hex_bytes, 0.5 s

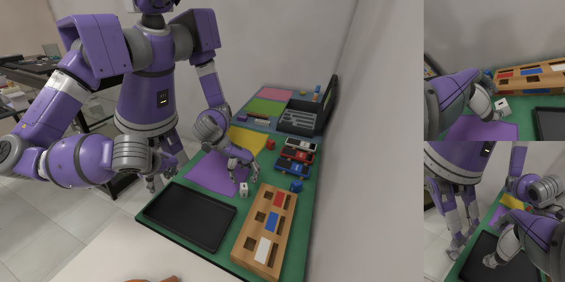R -163 434 442, -15 99 8, 47 -1 88, 64, tips 15 8 124, 24 86 126, 6 87 125, -10 41 66. L 99 484 492, 12 97 -21, -99 12 0, 43, tips 15 -18 124, 24 -76 125, 6 -75 126, -10 -40 66. Base. Camera 1351, -1 55 83, 100 2 0

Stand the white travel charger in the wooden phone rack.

80080080080080080055780080080080080080080080080080080080080D8109128008008008E3800800800800800800800800800800800800800800800
